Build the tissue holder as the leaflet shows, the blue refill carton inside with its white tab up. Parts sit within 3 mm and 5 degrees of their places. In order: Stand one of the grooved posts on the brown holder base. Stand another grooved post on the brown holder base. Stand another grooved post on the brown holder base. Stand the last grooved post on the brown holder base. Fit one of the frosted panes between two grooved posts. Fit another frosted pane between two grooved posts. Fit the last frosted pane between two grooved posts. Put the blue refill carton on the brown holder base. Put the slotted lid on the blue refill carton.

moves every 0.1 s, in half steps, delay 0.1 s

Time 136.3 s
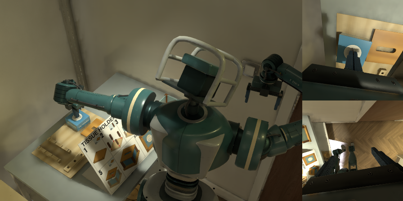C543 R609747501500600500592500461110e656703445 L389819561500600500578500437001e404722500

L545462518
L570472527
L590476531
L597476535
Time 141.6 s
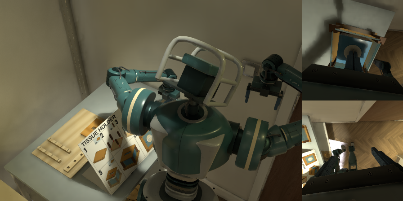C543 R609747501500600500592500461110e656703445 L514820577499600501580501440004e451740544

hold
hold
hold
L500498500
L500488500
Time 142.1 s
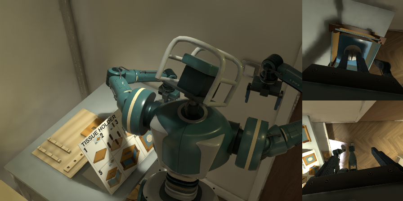C543 R609747501500600500592500461110e656703445 L514820577499600501580501440024e451740544

L500476500
L500468500e496482503
L500466500e494476503
L500472500e496484503
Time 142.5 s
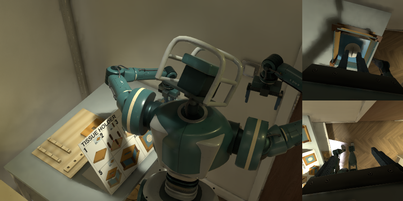C543 R609746501500600500592500461110e656703445 L514815577500600501580501440024e450738544

L500482500
hold
L500498500
hold
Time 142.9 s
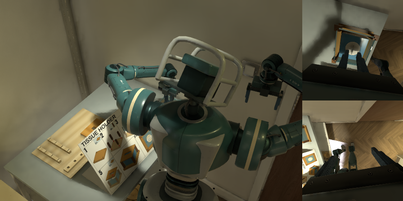C543 R609747501500600500592500461110e656703445 L514811577499600501580501440024e450736545

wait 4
L495488502500504500540
L484478505500508500540
L459482512500514500540
L436498517500520500533
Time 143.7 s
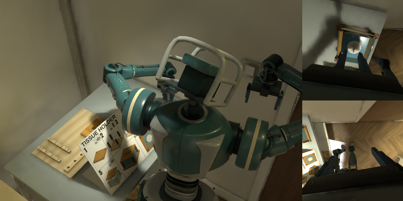C543 R609747501500600500592500461110e656703445 L512808577499600501578501437037e448735544

L414510523500528500500
L398514528500536500500
L392512530500542500500
L391514527500548500500e448488467
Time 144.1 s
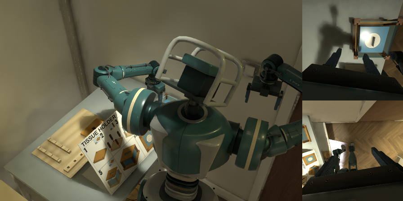C543 R609747501500600500592500461110e656703445 L493810582500600501562501422066e437734539

L389514519500552500500e450486466
L389514510500552500500
L388516495500554500500
L392514484500556500500
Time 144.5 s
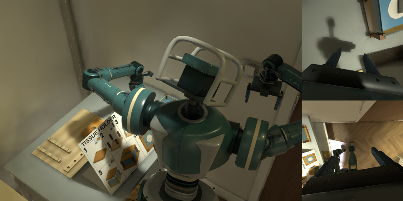C543 R609747501500600500592500461110e656703445 L469813585500600500529500404066e427732531

L394514469500556500500
L398514457502556501500
L402514446502554501500
L409514438500550500500
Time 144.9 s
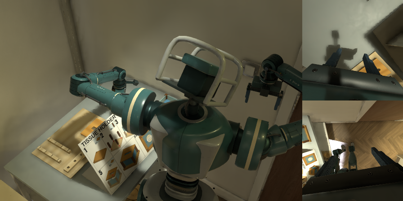C543 R609747501500600500592500461110e656703445 L447816578500600501489501401066e416729520

L413514434500546500500
L414514432499544502500
L421512436499536502500
L432512444500528500500
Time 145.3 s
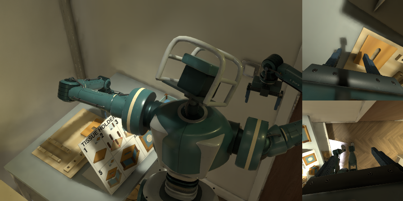C543 R609747501500600500592500460110e656703445 L429819564500600501457500410066e407724506

L452522460500520500500
L467532473498516499500
L483530489
L495524497
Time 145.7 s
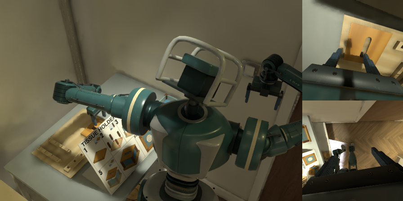C543 R609747501500600500592500460110e656703445 L419824556501600500444500417066e404721500

L500514500
hold
hold
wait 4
L500514500
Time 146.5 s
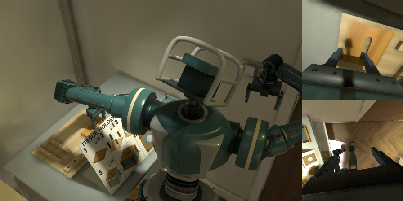C543 R609747501500600500592500461110e656703445 L419827555501600500445500417066e405722501

L499526502
L498530499
L498522499502500501500
L500512500
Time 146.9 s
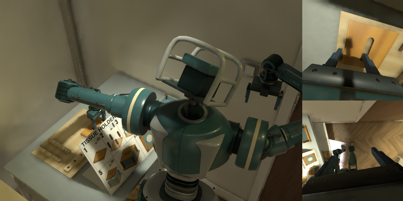C543 R609747501500600500592500461110e656703445 L419831556501600500445500417066e406723504

hold
hold
L500500500500500500460
L500500500500500500460
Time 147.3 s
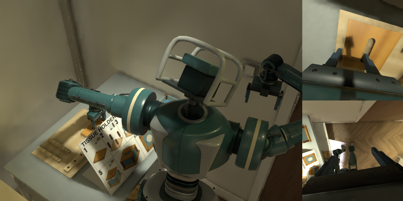C543 R609747501500600500592500461110e656703445 L419833556500600501444501417066e406724504

L500500500500500500460
L500500500500500500490
L500500500500500500490
L500500500500500500490
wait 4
L500482500
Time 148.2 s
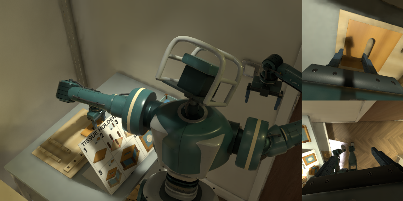C543 R609747501500600500592500461110e656703445 L419833556500600501444501417056e406724504

L503462504500496500500
L513442514500488500500
L527434529500480500500e493496487
L548446549500472500500
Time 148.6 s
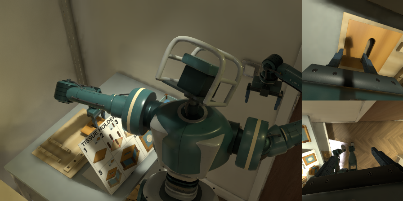C543 R609747501500600500592500461110e656703445 L420826557500600501448501415056e405722501

L566466566498464499500
L577478577498458499500
L581484577500452500500e537524570
L585484574502448501500e544520573
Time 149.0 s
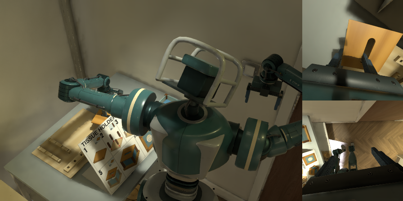C543 R609746501500600500592500460110e656704445 L432817569500600500471500404056e408725508

L589484567502446501500e548514570
L594486554500446500500e549516561
L601482544500444500500
L605484528500444500500
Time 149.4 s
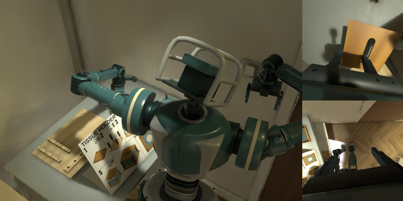C543 R609747501500600500592499460110e656703445 L451814584500600501509501400056e418729523

L610484515500444500500
L610484499500446500500
L610484487500448500500
L607484479498452499500e549500536
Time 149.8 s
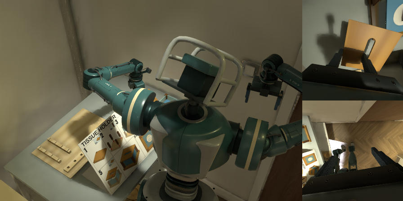C543 R609747501500600500592499460110e656703445 L474810588499600501548501412056e428732533

L607484477498456499500
L594486479500464500500
L581492481500472500500
L561502485500480500500
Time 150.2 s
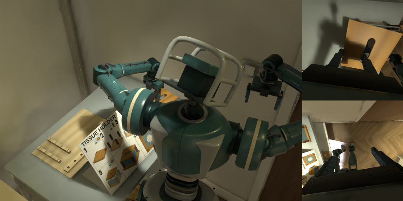C543 R609747501500600500592500461110e656703445 L496807584499600500573501431056e439732540

L543514489498486499500
L522520494
L508520498501498498500
L500512500
